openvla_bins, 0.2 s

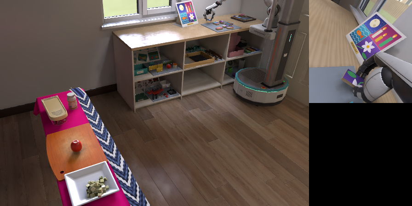R 682 -1054 3341, -1 84 54, -97 -13 18, 35, tips 22 38 177, 33 95 178, 9 95 178, -14 59 81, -31 59 73. Base. Camera 1005, 1 -84 -54

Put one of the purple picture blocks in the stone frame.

149 123 133 129 157 148 38 128 128 128 128 128 128 128 128 128 128 129 128 128 128 128 128 128 128
